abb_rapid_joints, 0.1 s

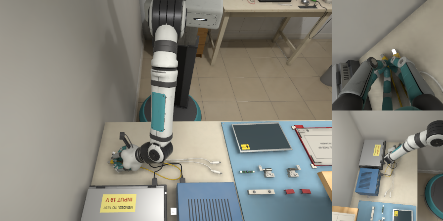R joints -7 89 55 117 -57 135, 706 -114 820, 10 -74 -66, -9 65 -75, 7, tips 0 -10 145, 12 -4 146, 10 6 145, -8 9 146, -11 -3 146. Torso joints 860. Base. Camera 878 130 1525, -55 -11 -82, -20 98 0
MoveAbsJ [-6.6,89.4,54.6,116.7,-57.1,135.5], vmax, fine, tool0;
g_MoveTo 6.5;
Set_thumb [0.0,-10.0,145.2];
Set_index [11.6,-4.3,145.7];
Set_middle [9.8,5.7,144.5];
Set_ring [-8.4,9.3,146.4];
Set_little [-11.0,-3.4,145.5];
Set_torso [859.7];
Set_base [0.0,0.0,0.0];

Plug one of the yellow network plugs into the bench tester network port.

MoveAbsJ [-6.6,89.0,55.1,116.5,-57.1,135.7], vmax, fine, tool0;
g_MoveTo 0.0;
Set_thumb [0.0,-7.6,143.8];
Set_index [5.9,-1.8,142.6];
Set_middle [3.2,5.0,142.3];
Set_ring [-2.3,3.6,142.3];
Set_little [-5.4,-1.7,142.4];
